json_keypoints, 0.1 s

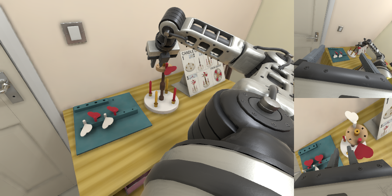R 339 -550 270, 43 -42 -80, -70 -72 1, 26. L 344 166 500, 45 -88 -17, -86 -48 20, 110. Base. Head -58 37. Camera 86 -74 486, 43 -68 -60, -84 -54 0
{"right": {"points": [287.3, -499.5, 366.4, 354.7, -533.6, 270.3, 322.4, -566.7, 270.6]}, "left": {"points": [290.5, 271.0, 520.1, 288.9, 134.8, 512.5, 400.1, 196.9, 486.5]}, "base": [0.0, 0.0, 0.000], "head": [-1.006, 0.638]}

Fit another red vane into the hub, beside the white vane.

{"right": {"points": [311.6, -461.2, 336.7, 378.5, -497.8, 241.2, 345.4, -530.0, 241.6]}, "left": {"points": [290.9, 271.0, 520.0, 289.2, 134.7, 512.4, 400.4, 196.8, 486.4]}, "base": [-0.2, 0.0, 0.000]}
